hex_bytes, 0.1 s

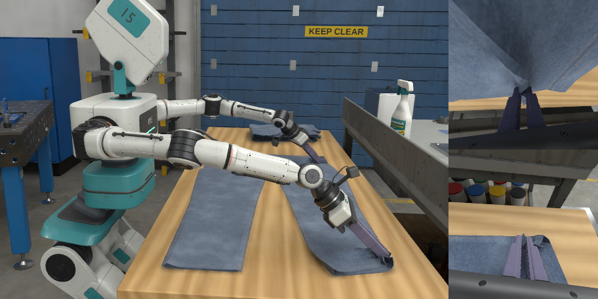R 390 497 917, 71 69 -15, -20 0 -98, 8. L 408 497 1719, 67 72 19, -26 0 96, 10. Base. Camera 517, 0 26 97, 100 -1 0

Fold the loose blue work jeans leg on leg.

800800800800800800EF58008008007F77FA805F58800800800
